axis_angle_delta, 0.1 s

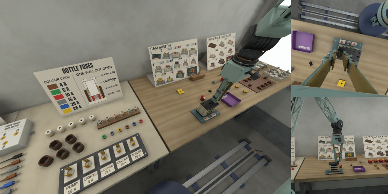R 629 -21 126, 1 0 -100, -76 64 -1, 24. Base. Camera 55 238 602, 65 24 -72, 35 -94 0

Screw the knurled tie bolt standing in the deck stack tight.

position: -0.1 0.0 0.0; rotation: 0.04 0.01 -1.00 11.7; gripper: 1.4
base: 0.0 0.0 0.0
